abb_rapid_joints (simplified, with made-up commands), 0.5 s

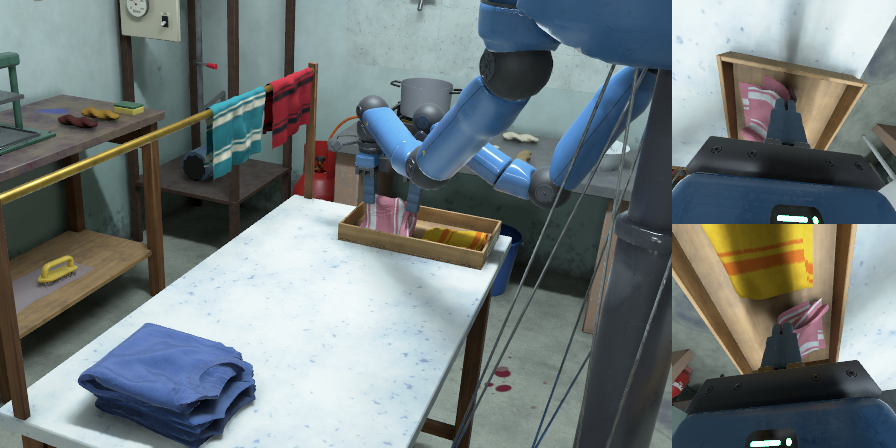R joints -22 19 97 2 -112 -5, 511 -34 86, 5 6 -100, -46 89 3, 3. L joints -20 39 64 2 -105 -132, 612 18 87, -4 -2 -100, 46 -89 0, 3. Torso joints 670. Base. Camera -664 1226 759, 70 -60 -39, -64 -77 5
T_ROB_R: MoveAbsJ [-21.9,18.6,97.5,2.1,-112.1,-4.7], v10, fine, tool0;
T_ROB_R: g_MoveTo 2.6;
T_ROB_L: MoveAbsJ [-19.8,38.8,64.1,1.6,-104.6,-132.2], v10, fine, tool0;
T_ROB_L: g_MoveTo 2.5;
Set_torso [670.5];
Set_base [0.0,0.0,0.0];

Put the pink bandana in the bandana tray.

T_ROB_R: MoveAbsJ [-16.1,19.3,89.6,6.3,-107.6,-9.4], v100, fine, tool0;
T_ROB_R: g_MoveTo 0.0;
T_ROB_L: MoveAbsJ [-22.6,45.7,45.0,-0.3,-93.8,-130.2], v200, fine, tool0;
T_ROB_L: g_MoveTo 0.0;
Set_base [0.1,-0.1,0.0];
